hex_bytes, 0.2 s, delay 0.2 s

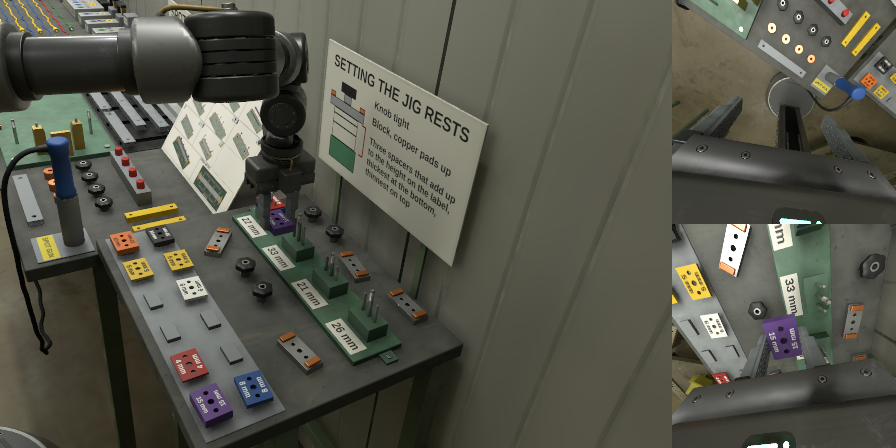R -49 559 885, -1 100 0, 84 1 54, 40. L -630 334 1094, 0 100 0, 79 0 -61, 110. Base. Camera 683, 5 53 84, 100 -10 0

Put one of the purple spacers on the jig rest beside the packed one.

87E908842800800800BF5800800800800800800000800800800
